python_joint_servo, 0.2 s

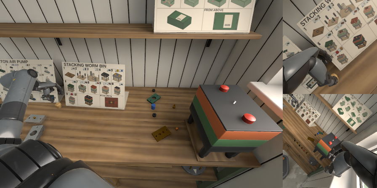R joints -35 78 91 137 132 -94 3, 290 -319 439, 1 0 -100, 77 64 1, 24, tips 16 26 124, 25 67 124, 6 67 125, -13 40 66. L joints -15 56 47 74 67 -72 -27, 317 781 109, 1 -2 -100, -95 -30 0, 54, tips 17 -11 123, 27 -82 125, 6 -82 125, -13 -40 67. Torso joints 703. Base. Head 30 42. Camera 123 42 615, 64 37 -67, 50 -87 0
right.servo_j([-0.616, 1.353, 1.593, 2.385, 2.303, -1.649, 0.049])
right.gripper.move(0.024)
right.move_thumb(0.016, 0.026, 0.124)
right.move_index(0.025, 0.067, 0.124)
right.move_middle(0.006, 0.067, 0.125)
right.move_ring(-0.013, 0.040, 0.066)
left.servo_j([-0.269, 0.974, 0.825, 1.287, 1.173, -1.260, -0.477])
left.gripper.move(0.054)
left.move_thumb(0.017, -0.011, 0.123)
left.move_index(0.027, -0.082, 0.125)
left.move_middle(0.006, -0.082, 0.125)
left.move_ring(-0.013, -0.040, 0.067)
torso.move(0.703)
base.move(0.000, 0.000, 0.000)
head.move(0.522, 0.733)

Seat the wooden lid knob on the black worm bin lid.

right.servo_j([-0.616, 1.353, 1.593, 2.385, 2.303, -1.650, 0.048])
right.move_thumb(0.017, 0.026, 0.124)
right.move_index(0.025, 0.068, 0.124)
right.move_middle(0.006, 0.066, 0.125)
left.servo_j([-0.219, 0.995, 0.786, 1.151, 1.144, -1.191, -0.508])
left.gripper.move(0.055)
left.move_index(0.026, -0.082, 0.125)
left.move_middle(0.006, -0.083, 0.125)
